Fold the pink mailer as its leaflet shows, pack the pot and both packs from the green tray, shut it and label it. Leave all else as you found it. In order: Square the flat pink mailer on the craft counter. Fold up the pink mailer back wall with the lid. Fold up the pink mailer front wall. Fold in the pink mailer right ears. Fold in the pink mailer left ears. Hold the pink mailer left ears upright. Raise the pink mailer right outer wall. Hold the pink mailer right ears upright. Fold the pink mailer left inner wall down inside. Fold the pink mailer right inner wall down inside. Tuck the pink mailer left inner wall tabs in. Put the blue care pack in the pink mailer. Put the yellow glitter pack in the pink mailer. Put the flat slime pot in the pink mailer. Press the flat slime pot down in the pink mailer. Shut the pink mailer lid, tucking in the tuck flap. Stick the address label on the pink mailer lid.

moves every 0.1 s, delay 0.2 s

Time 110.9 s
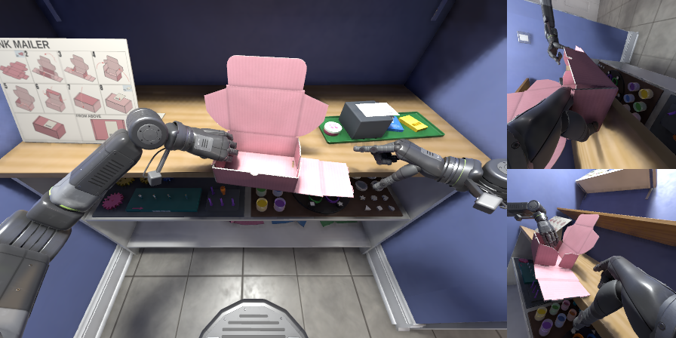C549 R570592329439574529447435555071t515488623i515604624m506543574r490540566l478539559e630570230 L473599346517577562403500526005t513463624i521443625m504443624r488445621l473444609e388588279 E500540

R510503504519485493500e483538520
R504501502509492497500
hold
hold
hold
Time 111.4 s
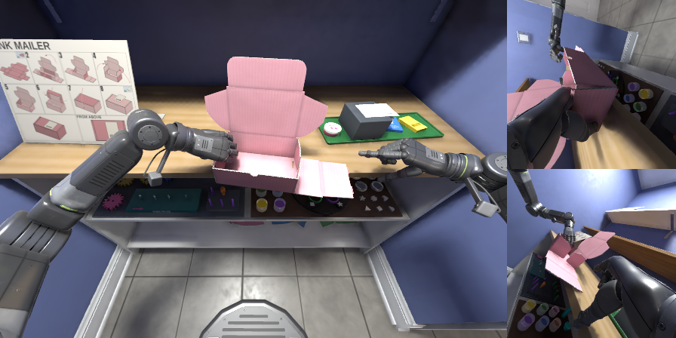C549 R576595331439571536431430520071t515488623i515604624m506543574r490540566l478539559e623587237 L473599346517577562403500526005t513463624i521443625m504443624r488445621l473444609e388589278 E500540

hold
hold
R499498499
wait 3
Ri501502499m500500501
Ri502502500m499501512r500499505l501500501
Ri504502500m498511532r499502527l501498514
Ri505503500m498540547r498529551l499510538
Rm498559537r498556549l493541547
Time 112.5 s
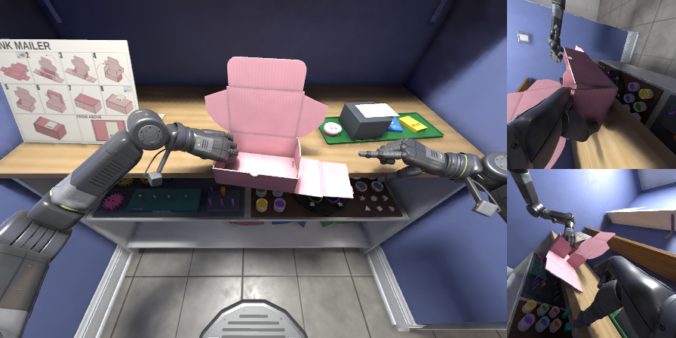C549 R575595331439571536431430521072t515488623i517605624m506544588r489538574l479538563e623587237 L473599346517577562403500526005t513463624i521443625m504443624r488445621l473444609e388589278 E500540

Rm499551518r499557528l492562529
Rm500523502r499536505l495551506
Rm500509499r500519498l499526494 Lt500485494m501501500r500503498
Rr500510498l500510495
Rt500504501i500495501m500499500r500501499l500503499 L498501499500499497500t502477490i499513495m501504499r500504498l500501500
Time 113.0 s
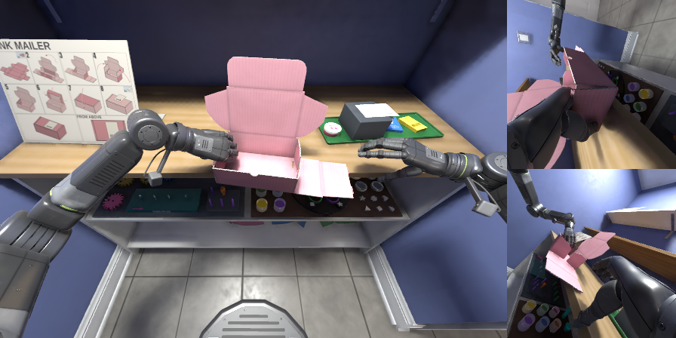C549 R575595331439571536431430521096t515488623i521606624m504603625r488601622l472598605e623587237 L473599346517577562403500526005t513463624i521443625m504443624r488445621l473444609e388589278 E500540

R500499499t500507502i500492502m500496500 L497501499500496493500t504470485i498517493m500506497
R501499499t500505501i500494501m500498500r500498500l500501500 L495501499500494490500t504469485r501505498l500502499
Rt500506500i500495500m500495500r500495500l500498501 L494501499500493488500i499517493m500506497
R501499499t500509500i500496500m500490500r500490500l500494503 L495501500500492488500i501516493
R501499499t500504500i500495500m500495500r500495500 L496501500500492487500
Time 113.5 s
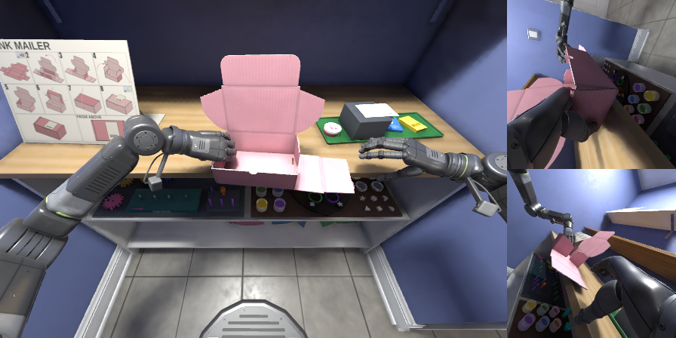C549 R576595331439571536431430521090t515495625i521598625m504601625r488602622l472601604e623587237 L472599346521575563403512519004t512462623i519444625m504444624r488444621l472445609e386592274 E500540

R502499498t500507500i500495500m500493500r500494500l500494503 L496501499501493488500l501502500
Rt500504500i500495500m500495500r500495500l500495502 L495502499501493487500
R501499499t500509500i500492500m500489500r500489500l500491502 L495501499500492488500
R501499499t500504500i500499500m500497500r500494500 L495501499500492488500
R501499499t500511500i500494500m500498500r500495500 L497501499500494490500
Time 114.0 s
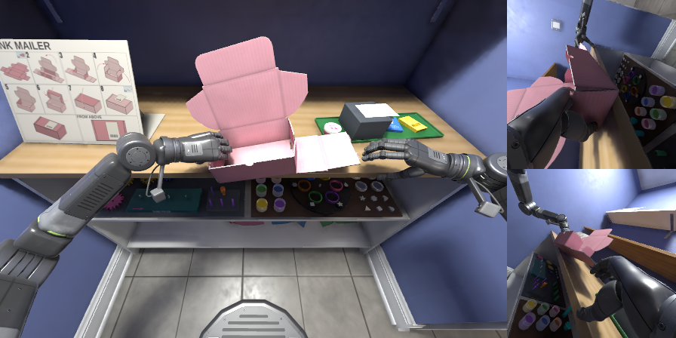C549 R577595331439571536431430521069t515505625i521589625m504589625r488589622l472590609e624586236 L470599347528570565405532506004t512463623i521444625m505444624r488444621l472444609e383597266 E500540

Rt500500499i500498500m500498500l500498500
Rt500503500i500495500m500495500r500496500l500497500 L499500499501499498500
Rt500501500i501495500m500495500
Rt500508500i500496500m500499500
R497499500t500501500i500499500m500498500 Lt505469485l501502499
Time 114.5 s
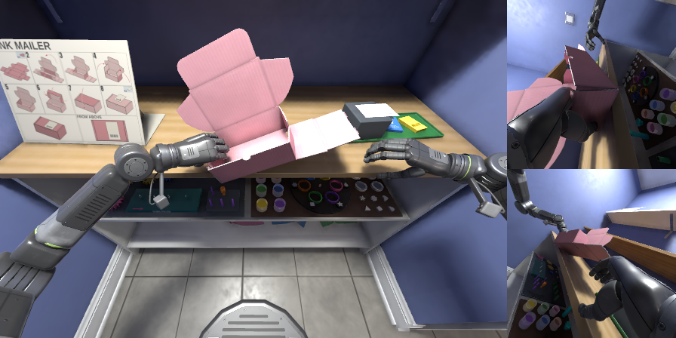C549 R577595331439571536431430521057t515511624i521583625m504583625r488582622l472583609e624586236 L469600346531568567408540501004t512462623i521444625m505444624r488444621l472445609e382599263 E500540

R484498504t500507500i500496500m500497500
R469498508t500498500i500499500m500498500
R461499511
R463498510501500499500e494506514 L500500500500500501500
R474495507i500501500 L503499500500500510500
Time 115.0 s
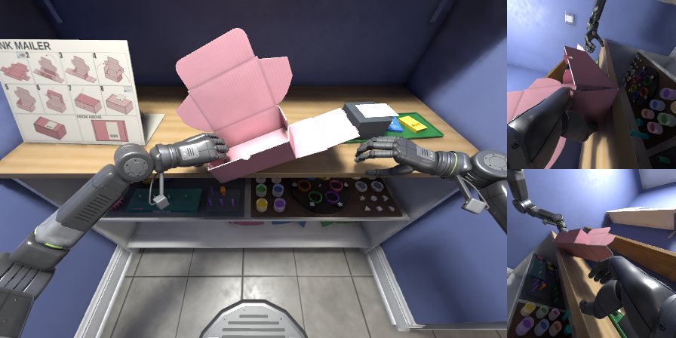C549 R567595334439571535431430521050t515515624i521580625m504580625r488582622l472583609e621589240 L469600346531568567408540501004t513462623i521444625m505444624r488445621l473445609e382599263 E500540

R487493503501500498500 L506499500500500520500
R494492501501500498500 L507499500499500525500
R495492501501499498500 L506499500499499526500
R495491501501499498500 L505500500499499526500
R495491501501499498500m500501500 L505500499499500527500
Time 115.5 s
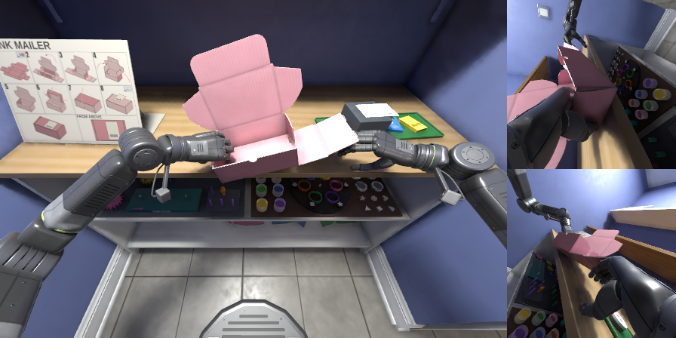C549 R560592336441572536429432519052t515513624i521581625m504580625r488582622l472583609e621589244 L471599347508575566400509501004t514462623i521443625m505444624r488447620l473446609e386593274 E500540

R495491500501500498500 L505501499499500527500t504468484i499519492r500501499
R495492501501500498500 L504501499499500525500t503468484i499519492m500503499r500499501
R496494500 L501501500499499517500
L499500500
hold
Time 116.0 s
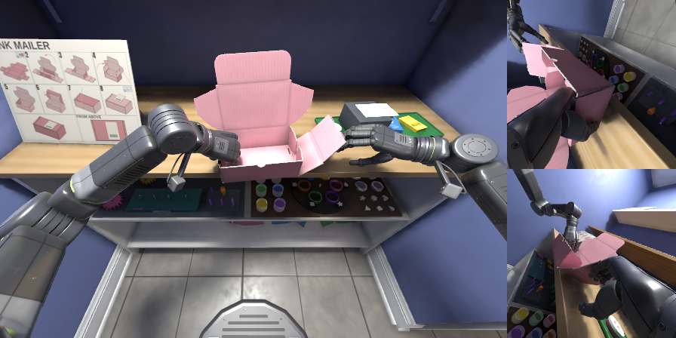C549 R558589337443574537427434518052t515513624i521581625m504581625r488582622l472583609e620587246 L472599347476573564405469501004t514463624i517442625m505445623r488448620l473446608e396584287 E500540

Rm501501500
R499498499
R495494504501498498500
R488487513502495496500 Lt502469484r500501500
R482481519503492494500
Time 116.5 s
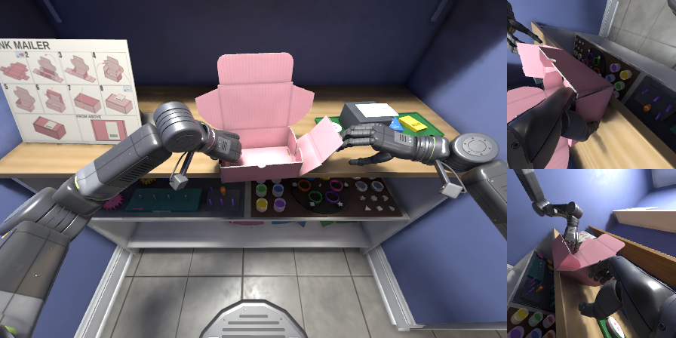C549 R557589338443574536426435517052t515513624i521581625m504581625r488582622l472583609e620587247 L472599347476573564405468501004t514462624i517442625m504445623r488448620l473446608e397584288 E500540

R481479522503491493500
R477479518504493492500
R470481510505495490500m499501500
R464482503507496488500
R461481501508496488500e489485525
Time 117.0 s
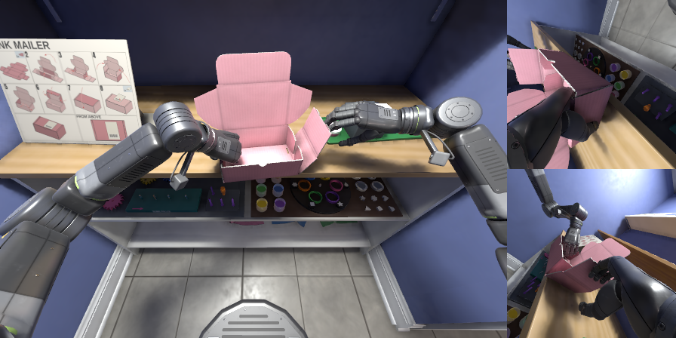C549 R547580347449579534417445503052t515513624i521581625m504581625r488582622l472583609e612584265 L472599346475573564405468500004t514463624i517442625m504445623r488449620l473446608e397584287 E500540

R463485501509496488500 Lt501469484i503520492r500501500
R466493502510496488500
R468499502510496488500
R468501502510496488500m500499500 Lt497468483i496517493r500501500
R468510503512495486500i500502500 Lt495467483m500501500
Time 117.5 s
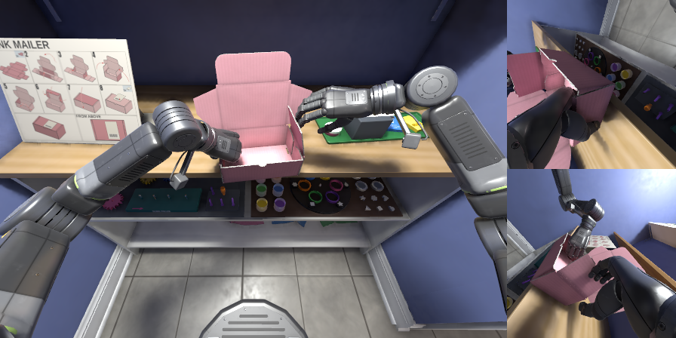C549 R529575348464582544407465490052t515513624i521579625m504582625r488582622l472583609e606578277 L472599347476572565405468500004t518464624i526443625m505447623r488449620l473446608e397583288 E500540

R467526505516493483500i500504500
R475535503516493482500t500499500i501505500m500501500l500501500 Li497519492r500501500
R492534497513495485500i501505500m500501500
R504527493508497490500t500501500i501500500m500499500r500496500l500497500
R507520495t501510499i500494500m500497500r500493500l501493500 Lt499469484i502521491
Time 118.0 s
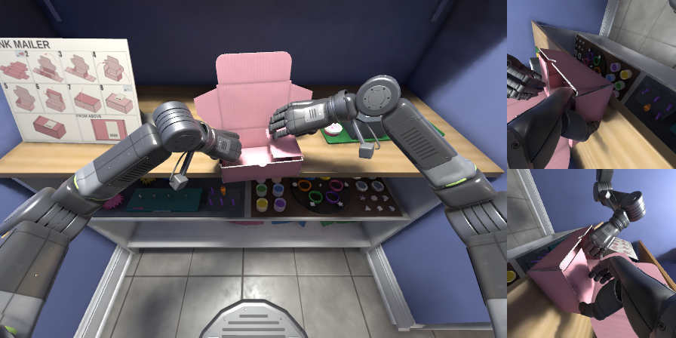C549 R518586350481578560403496475056t514511624i521582625m504581625r488582622l472584609e600579282 L472599346476573564405468500004t514462623i518442625m505445624r488450621l473446608e397584287 E500540

R506512499t501511499
R505511500t500507500e505502495
R505509500t500505500i500494500m500498500r500497500l500498500 L500499499
R504505501500500499500t500506500i500494500m500497500r500497500l500497500
R504502501t501507499i500494500m500496500r500497500l500497500
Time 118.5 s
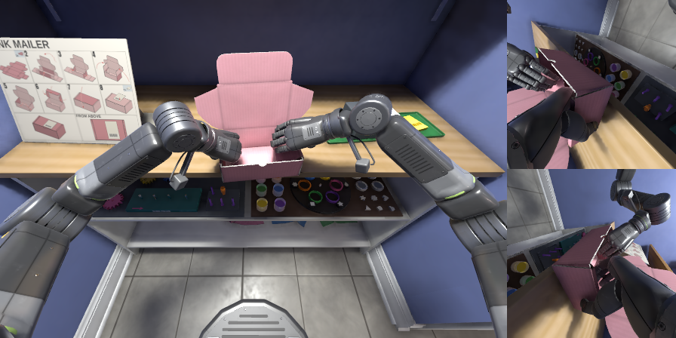C549 R521594349483577562403500474042t515520624i521577625m504578625r488575622l473577609e603581278 L472599346476573564405468500004t513462623i518442625m504445624r488450621l473446608e397584288 E500540

R503500501501500499500t501507499i500494500m500496500r500497500l500496500
R504500501501500499500t501508498i500492499m500495499r500496500l500496500
R504500501500500498500t500507498i500491498m500495499r500496500l500496500
R503500501t500508498i500491498m500496499r500496500l500497500
R503500500500500499500t500507499i500492499m500497500l500498500
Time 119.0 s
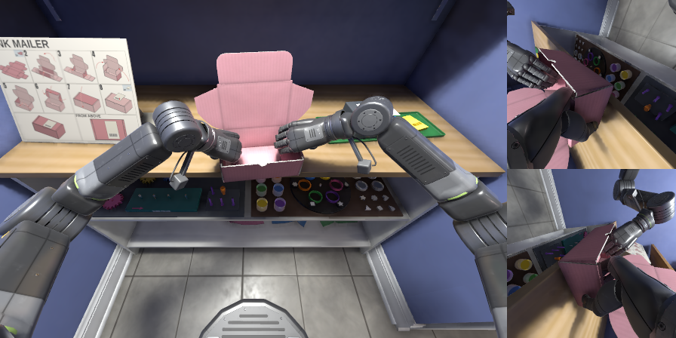C549 R523595350485577562404502474027t516529623i521571625m504571625r488569622l473571609e603581278 L472599346476573564405468500004t513462623i518442625m504445624r488450621l473446608e397584287 E500540

R502500500t500508499i500493499m500497500r500498500l500498500
Rt500507499i500493499m500497500r500498500l500498500
Rt501507499i500493499m500496500r500497500l500497500
Rt501507499i500492499r500497500l500497500
R500498499500500503500t501508498m500497499r500497500l500496500
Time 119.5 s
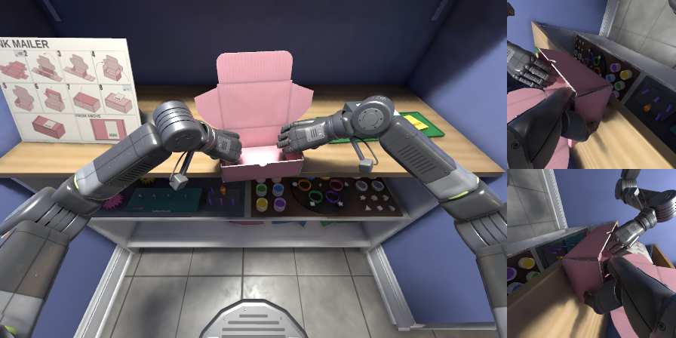C549 R524595351485577562404503474017t515534622i521565624m504566624r488565622l472567609e604581278 L472599346476573564405468500004t513462623i518442625m505445624r488450621l473446608e397584287 E500540

R501497499499500509500t501510497i500493498m500497499r500497500
R502497499499500514500t501508498 Lt498469485m500504498
R502497500499500515500t500509497i499494498m500498500r500498500l500498500
R501496499499500516500i499494498r500498500
R501496499499500516500i499493498m500498500l500498500
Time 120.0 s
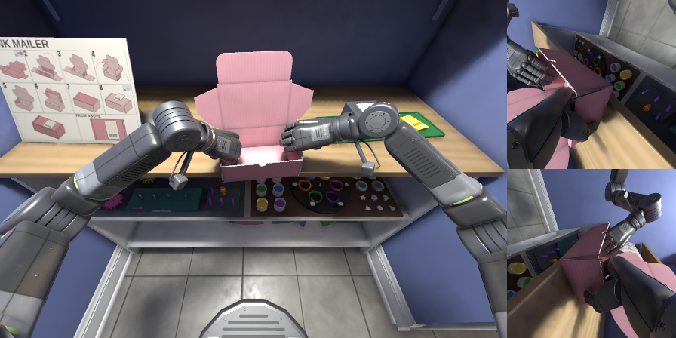C549 R524595351473575561404487474011t516536622i521562624m504562623r488561622l472563609e605585274 L472599346476573564405468500004t513463624i518442625m504445624r488450621l473446608e397584287 E500540

R501497499499500516500t501510497i500493498r500497499
R502497500498500516500t502513496i500492498m500497500r500496498
R502497500499500512500t502517494i500492498m500497499r500494498l501498500
R501497500500500506500t503521492i500491497m500496498
R499498499501500498500t503523490i499491497m501495498r501492497
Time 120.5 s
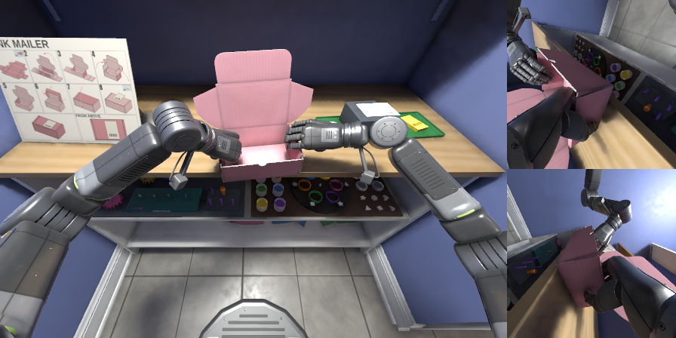C549 R524594351454567559411462475009t515536623i521559624m504561624r487563623l472562609e605592268 L472599346476573564405468500004t513463624i518442625m504445624r488450621l473446608e397584287 E500540

R497500498501500489500t504526489i499489496m501493498r501491496l501498499
R496501498502500482500t504526488i499489496l501498499
R496502498502500480500t503527488i500488496m500493498
R495503498502500479500t503527487i500487495m500493497r500494498
R495504499502500479500r500496499
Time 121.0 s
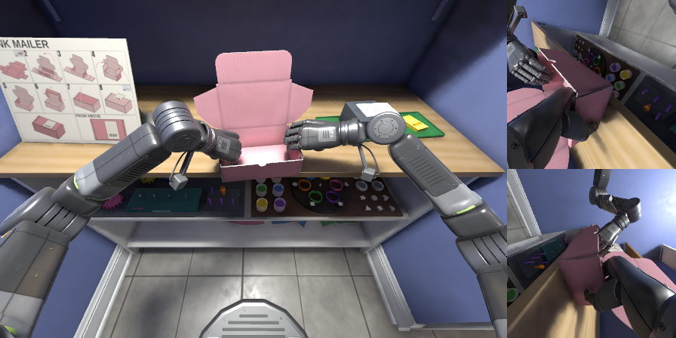C549 R524594351469573561405481474005t516538622i521557624m505558624r488559621l472559609e606587272 L472599346476573564405468500004t513463624i518442625m504445624r488450621l473446608e397584287 E500540

R496505499501500483500t502527487i499486495e494484514
hold
R499505499499500497500t501528487
R499505499i499485494m500496499
hold
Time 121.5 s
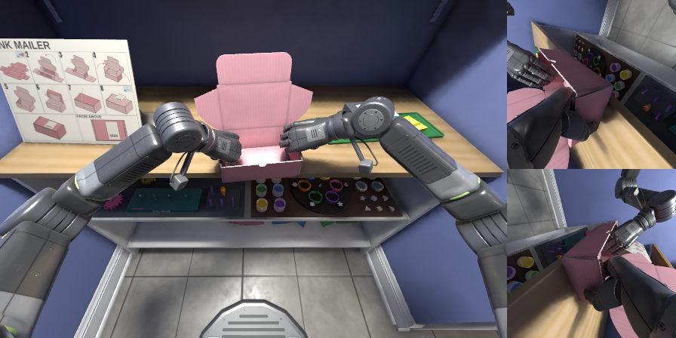C549 R524595351486576563403503474003t516539623i521558625m504557623r488556620l473559609e604581278 L472599347476573564405468500004t513463624i518442625m504445624r488450621l473446608e397584288 E500540

R499506499t501524489i499486495
R498512499t500521491i500488496m500497499
R498519499499500498500t500518492i500490496m500498499r500500501l500501500 Lt497469484m500503499
R498524499t502517493i500490496
R498526499499499498500t504516494i500491497
R498519499t505515494i500492497m500499500r500499500
R499516499t504515494
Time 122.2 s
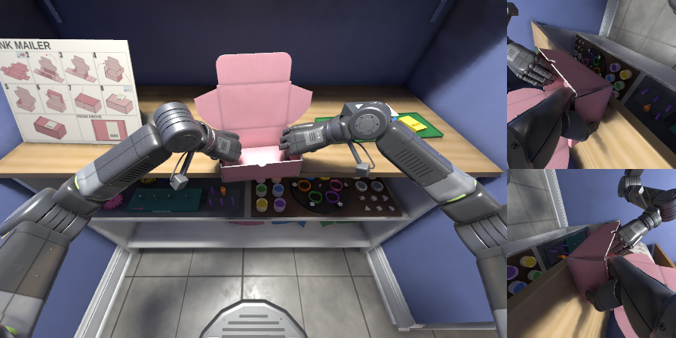C549 R524599352486576563403504475005t513538623i521558624m504557623r488556621l473560609e604582278 L472600347476573564405468500004t513463624i518442625m504445624r488450621l473446608e397584288 E500540

R500508499499499501500t504515495
R500500499499499504500t504515495i499493498r500499500l500501500
R500498499
R500499499501499502500t503515495i500494498
hold
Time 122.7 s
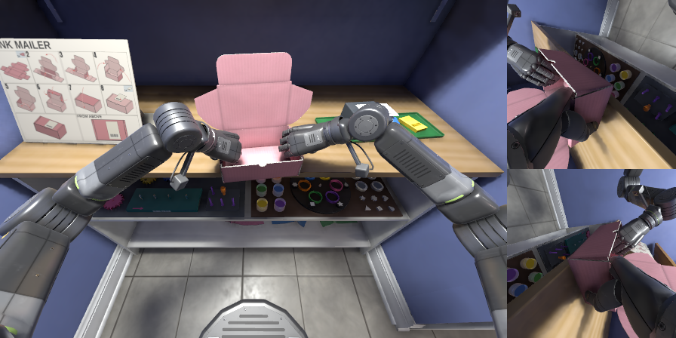C549 R524599351484578561403501474005t514537623i521557625m504557624r488555621l473560609e604583277 L472599347476573564405468500004t513463624i518442625m504445624r488450621l473446608e397584288 E500540

Rt502514495
Rl500501500
R499499499t502516494i499493497r500499500 L500498499500502496500t495473487i502518493m500501500r499500500
R499497500 L499496500500503487500t495475489i502517494l499499500
R499494501t502517494r500498499 L498495501499504480500t495477490i501515495r500499500
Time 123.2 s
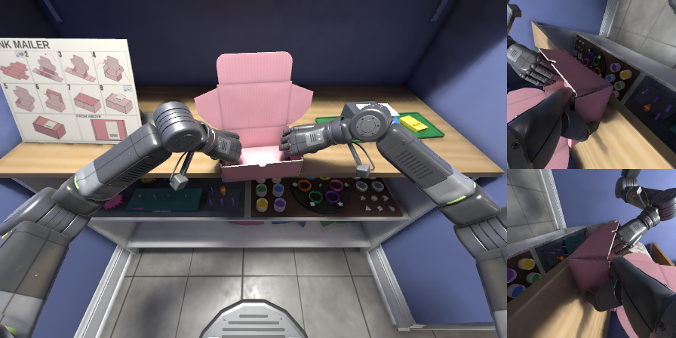C549 R524599351484577562403501474005t514537623i521557625m504557624r488555621l473562609e604583277 L472599346478573564405470501005t513463624i520442625m504445624r488450621l473446608e396584287 E500540

R498492502501498501500 L497494501499505477500t495479491i499512496m500500499
R498493506501500501500 L497495508500506482500t496480491r500501499
R498496512500503501500r500499500 L498496520500507491500i498511496r500503499
R498498518500506501500t501516494 L500498530500508497500t497481492i498510496m500501500
R498499520500507500500i500492497 L500498534500509500500
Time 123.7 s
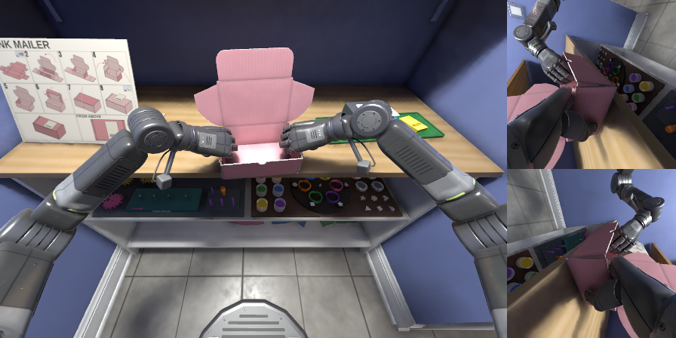C549 R524597354485577562403500476005t514537623i521558625m504557624r487555621l473562609e603582279 L472597351506577564400500509005t511463624i522443626m504444624r487447621l472446608e391589280 E500540

R498498516500506500500t500508498i500496499r500499500 L501498526501507500500t499490497i500505498m500501500r501502499
Rt501500500i500499500m500499500r500500499 L501498512501504500500t501500500i501500500m500500499r500500499
R499498501t500500499i499500500m500501500l500499500 Lt501501500i501499500m500499500r500499500l500499500
Rt500501500m500501500 Li500498500m500497500r500498500l500498500
Lt500500499i500498500r500498500l500497500
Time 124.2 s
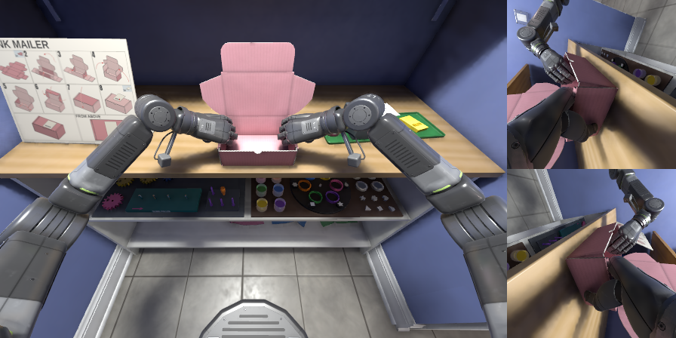C549 R524597360489577563401500483008t514535624i521558625m504557624r487555621l473562609e600582281 L472597361511577563402500517008t511466624i522442626m504444624r487446621l472445608e395587284 E500540

Rt500502500m500499500 Lm500499500l500498500
Rt500497499i501505499m500504500r500505501l500505500 Lt500504499i500495499m500496500r500494500l500494500
Rt500496499i501506499r500506501 Lt501505500i499494499m500495501r500491500l500492500
Lt503505500i499494499m500495501r500491500l500491501
Rt500498500i500501500r500501500 Lt503503501m500497501
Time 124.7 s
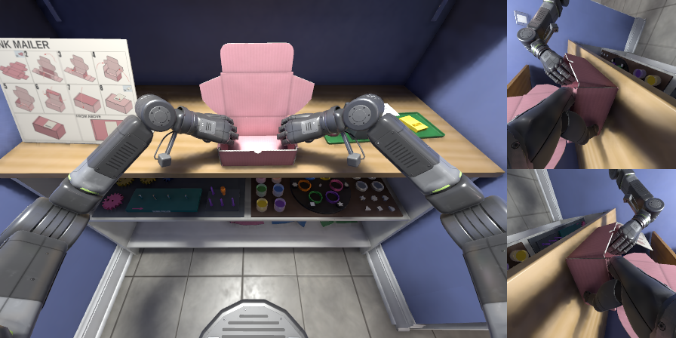C549 R524597360489577563401500483013t514533623i521563624m504560624r487559621l472565609e600582281 L472597361511577563402500518019t512471624i522435625m504438624r487440621l472438609e395587284 E500540

Rt500494501i500505501m500506501r500509500l500506500 Lt503506500i499495499m500493500r500493500l500492500
Rt500492501i500506501m500509501r500509500l500507500 Lt502506500i499495499r500494500l500493500
Rt501493501r500509500 Lt500503500m500495500l500495500
hold
Lt499499500i500500501
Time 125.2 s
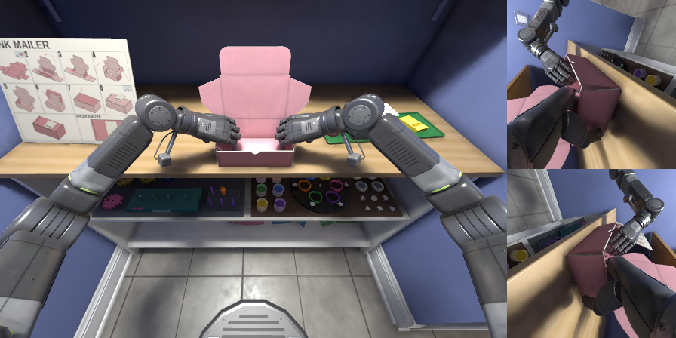C549 R524597360489577563401500483030t514525624i521570625m504570625r487569622l472572609e600582281 L472597361511577563402500518035t516478624i520426624m504430625r487430621l472427609e395587284 E500540

Rt500499500 Lt500499500i500501501
Li500502501
Li500503500
hold
Li501503500
Rl500501501
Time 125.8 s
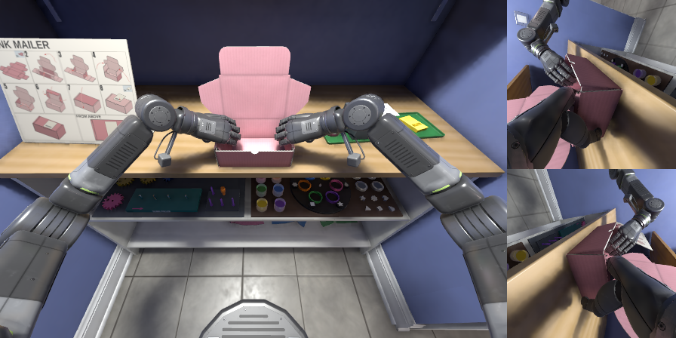C549 R524597360489577563401500483033t515523624i521571625m504571625r487571622l472573609e600582281 L472597361511577563402500518034t515477624i520427625m504430625r487429621l472427609e395587284 E500540

Li501503500
hold
L499498498
L499498497
hold
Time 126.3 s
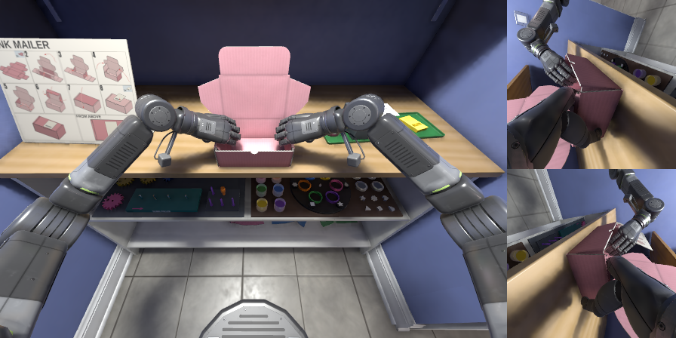C549 R524597360489577563401500483033t515523624i521571625m504571625r487571622l472574610e600582281 L472597361511577563402500518033t515477624i521429626m504430625r487429621l472427609e395587284 E500540

hold
hold
R496499505 L493498505
R493499510 L488499509t499499500
R494504508500500499500 L489504508500500501500
R497510503501500497500 L495511503500500503500
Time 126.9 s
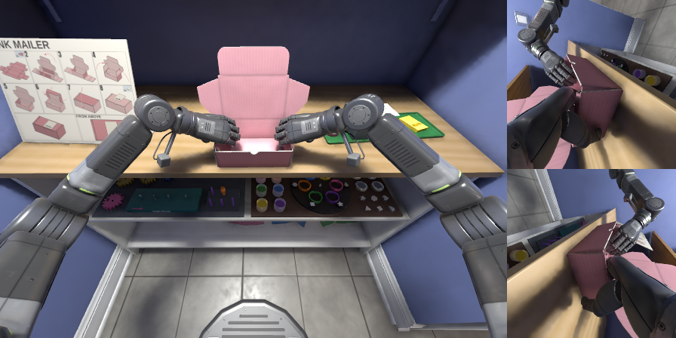C549 R523597362489577563401500483033t515523624i521571625m504571625r487571622l472574610e598582283 L470597362511576563402500518033t515478624i521429626m504430625r487429621l472427609e394587284 E500540

R499514499501500496500 L500514499500500504500i499502499
R500518499500499496500 L501514499500500504500
R500519500 L500513500
R501516500 L499509501
R502504500502500500500 L498497501501500498500i500499500
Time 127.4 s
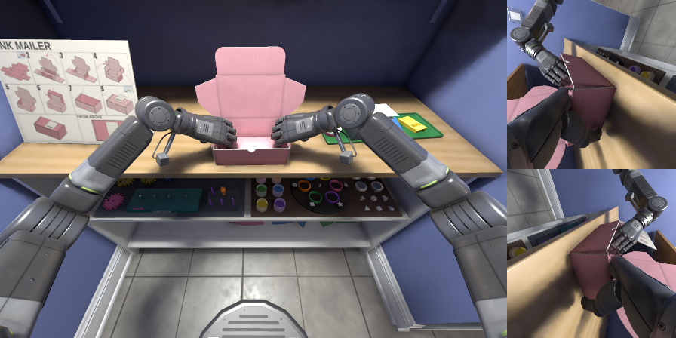C549 R521599364491578562402502483033t515523624i521571625m504571625r487571622l472574610e595582286 L468601364508577563402496518031t515477624i520431625m504430625r487429621l472427609e395587286 E500540

R502493501503500502500i500499501 L497486502502500495500i500499501
R502491501504500502500 L498484501i501499501
R501492499
R500496497503500501500 L500495497i501502500
L500497498501500499500
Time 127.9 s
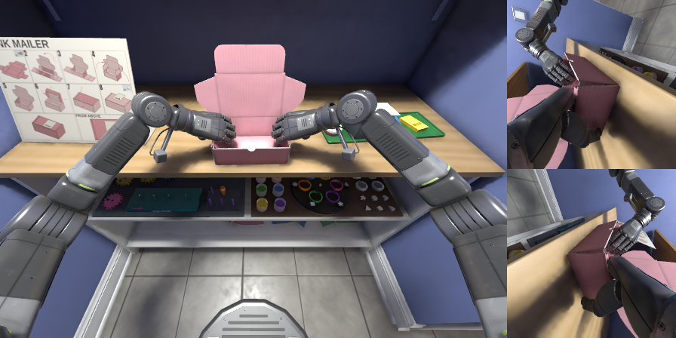C549 R522597363489578562402500483033t515523624i521571626m504571625r487571622l472574610e597581284 L468597363511577563402499517033t515477624i521428626m504430625r487429621l472427609e395586284 E500540

Ri500499499
Li499503499
hold
hold
R501499499i499498499
hold
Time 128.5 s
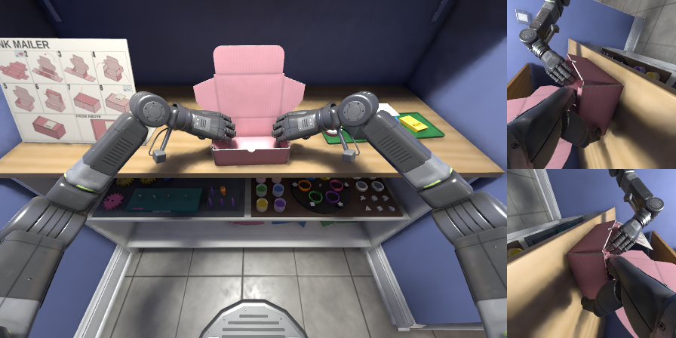C549 R522597363489577563402500483033t515523624i521571625m504571625r487571622l472574610e597582283 L468596363511576563402500517032t515477624i521430625m504430625r487429621l472427609e394586284 E500540

R501499499
Ri500498500
hold
Li501502500
L499499499
R498499498i501497500 L497499498 B501498500
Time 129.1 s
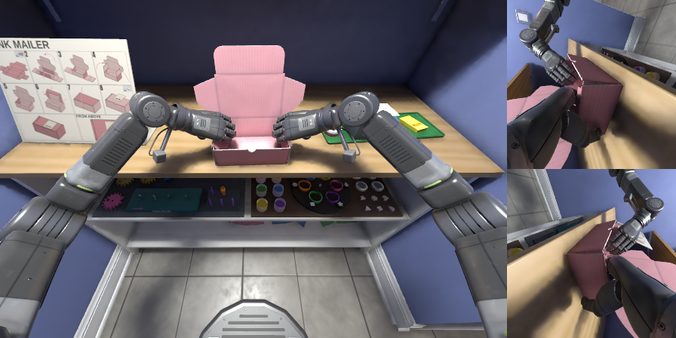C549 R522597363489577563402500483033t515523624i520571625m504571625r487571622l472574610e597582283 L468596363511576563402500517032t515477624i521430625m504430625r487429621l472427609e394586284 E500540

R496499497 L496499497 B502496500
R495499496 L495499496 B503495500
R494499495 L493500496 B503493500
R491499494 L491500495i499501499 B504492500
R490499494 L490499493 B505490500
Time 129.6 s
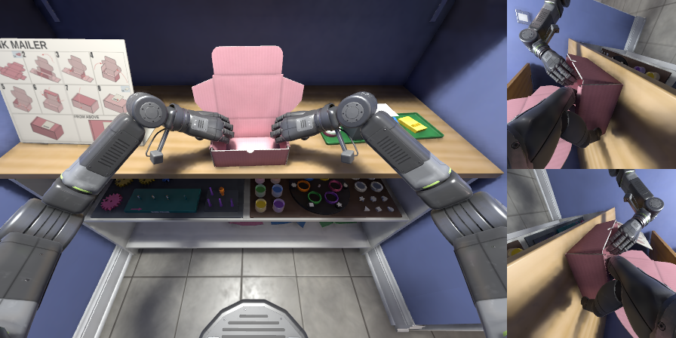C549 R520596362489577563402500483032t515523624i522570626m504571625r487571622l472574610e597582284 L466597362511576563402500517032t515477624i522430626m504430625r487429621l472427609e393586283 E500540

R489499494 L488499493 B506489500
R487499493i499499499 L487499493i500501500 B506488500
R486499492e497498504 L487499493 B507487500
R485499491e496498504 L485499492 B507486500
R486499492 L485499492i500502500 B507486500
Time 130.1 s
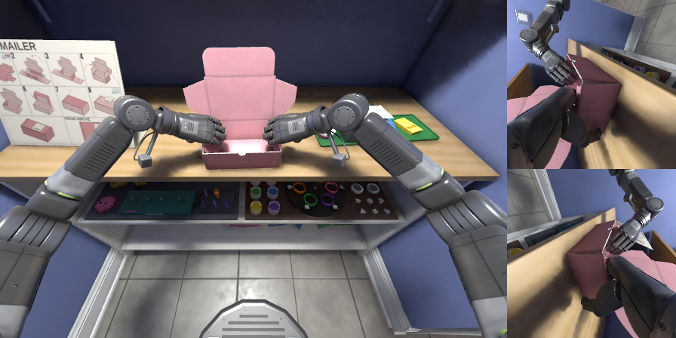C549 R513596359489577563402500483032t515523624i521570625m504571625r487571622l472574610e595582285 L460596359511576564402500517032t515477624i521429625m504430625r487429621l472427609e388586279 E500540

R485499491 L485498491 B507486500
R485499491i500500501 L485499491 B507486500
R485499491 L485500491 B507486500
R486499492 L486499492 B507487500
R487499492 L487499493 B507488500
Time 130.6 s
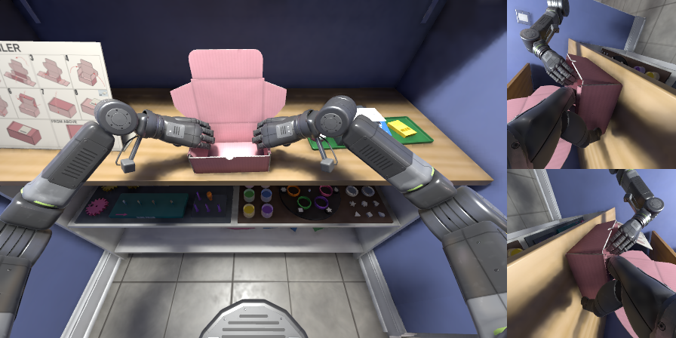C549 R505596355489577563401500483033t515523624i521571626m504571625r487571622l472574610e592582287 L452597355511576563402500517032t515477624i521430625m504430625r487429621l472427609e382586273 E500540

R488499493 L487499493 B506489500
R489499494i501499499 L489499494 B505490500
R490498494 L490499494 B505490500
R492499495 L492499494 B504492500
R494499496 L493499496 B503494500
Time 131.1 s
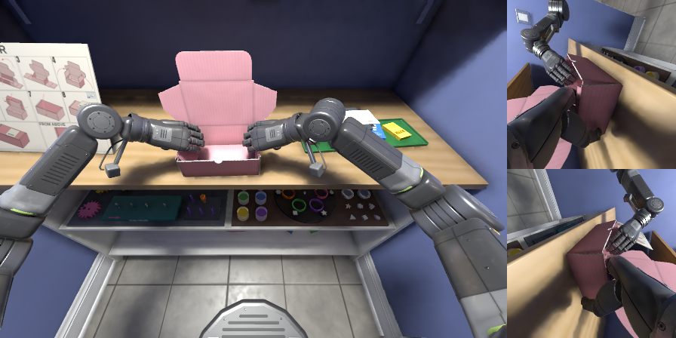C549 R499596352489577563402500483033t515523624i521571625m504571625r487571622l472574610e589583289 L446596352511576563402500517032t515477624i521430625m504430625r487429621l472427609e378585269 E500540

R495499496i500498500 L495499497 B502496500
L497499497i501500500 B501497500
R499499498i499498500
L500499499
hold
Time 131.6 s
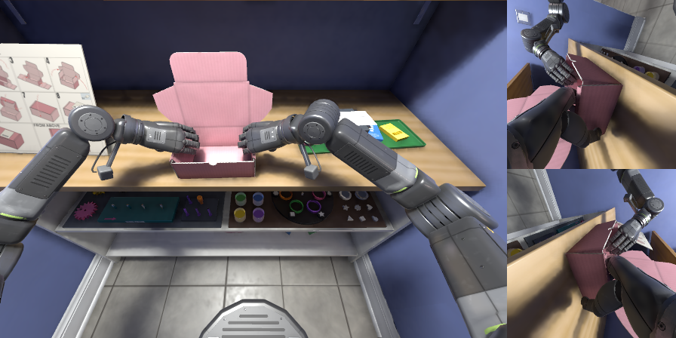C549 R497596351489577563402500483033t515523624i521571625m504571625r487571622l472574610e588583289 L443596351511576563402500517032t515477624i521429625m504430625r487429621l472427609e376585267 E500540

Li500501500
hold
Li499501500
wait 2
R498480498500499500500t500497500i500503500m500503500r500503500l500503500 L499477496500499500500t500504500i500497500m500496500r500496500l500496500
R496463496 L498457492499497500500t500503500i500498500m500497500r500497500l500497500
R499457494498500500500t500495500i501505500m500504500r500505500l500504500 L497449490496493499500t501504500i500496500m500496500r500496500l500496500
